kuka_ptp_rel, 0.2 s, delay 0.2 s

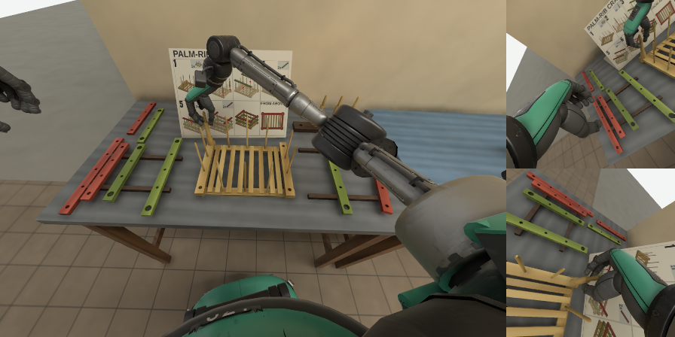R joints 78 11 -55 61 68 -77 -20, 618 13 125, -6 -10 -99, 49 86 -12, 15, tips 16 31 124, 24 62 125, 6 60 124, -10 43 56, -22 42 50. L joints 79 80 -48 110 89 -76 9, 492 333 272, 1 0 -100, -94 34 -1, 39, tips 15 -20 124, 21 -74 125, 4 -74 125, -12 -75 122, -27 -77 109. Torso joints 239. Base. Head -14 44. Camera 135 -19 464, 60 -17 -78, -23 -97 3

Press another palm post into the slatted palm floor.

R: PTP_REL {A1 2.25, A2 2.43, A3 1.96, A4 1.42, A5 0.40, A6 -3.39, A7 2.68}
R: GRIP(31.2)
R: SET_ring({ring_x 0.1, ring_y -1.6, ring_z 1.9})
R: SET_little({little_x 0.7, little_y -1.2, little_z 2.9})
L: PTP_REL {A1 0.04, A2 -0.07, A3 0.01, A4 0.03, A5 -0.07, A6 -0.07, A7 0.08}
L: GRIP(39.6)
